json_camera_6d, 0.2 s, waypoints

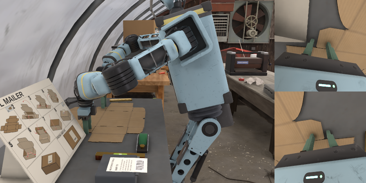R -209 88 1466, 0 99 15, 6 -15 99, 41. L -232 176 1103, 1 95 32, 6 -32 95, 41. Base. Camera 446, 0 -97 -24
{"right": {"position": [-0.209, 0.088, 1.466], "rotation": [-0.998, -0.014, 0.064, 0.065, -0.148, 0.987], "gripper": 0.041}, "left": {"position": [-0.232, 0.176, 1.103], "rotation": [-0.998, -0.010, 0.062, 0.062, -0.317, 0.946], "gripper": 0.041}, "base": [0.000, 0.000, 0.000]}

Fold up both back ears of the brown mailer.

{"right": {"position": [-0.208, 0.092, 1.456], "rotation": [-0.998, -0.010, 0.064, 0.065, -0.139, 0.988], "gripper": 0.041}, "left": {"position": [-0.231, 0.175, 1.114], "rotation": [-0.998, -0.006, 0.064, 0.062, -0.328, 0.943], "gripper": 0.040}, "base": [0.000, 0.000, 0.000]}
